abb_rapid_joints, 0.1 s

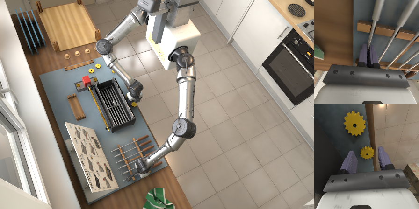R joints 66 -7 -115 96 -118 73 22, 277 130 875, 0 0 -100, -100 -1 0, 56. L joints 74 64 -122 65 106 -45 -3, 450 600 856, 0 0 -100, 0 -100 0, 5. Torso joints 465. Base. Camera 757 857 2454, -34 -35 -87, -87 46 16
T_ROB_R: MoveAbsJ [65.7,-6.6,-115.3,96.5,-117.9,72.5,22.2], vmax, fine, tool0;
T_ROB_R: g_MoveTo 55.5;
T_ROB_L: MoveAbsJ [73.6,63.7,-122.0,65.2,105.7,-45.0,-3.0], vmax, fine, tool0;
T_ROB_L: g_MoveTo 4.8;
Set_torso [465.3];
Set_base [0.0,0.0,0.0];

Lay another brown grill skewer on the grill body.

T_ROB_R: MoveAbsJ [64.4,-6.7,-116.3,94.5,-118.8,71.3,21.4], vmax, fine, tool0;
T_ROB_L: g_MoveTo 0.4;
Set_base [0.0,-0.1,0.0];
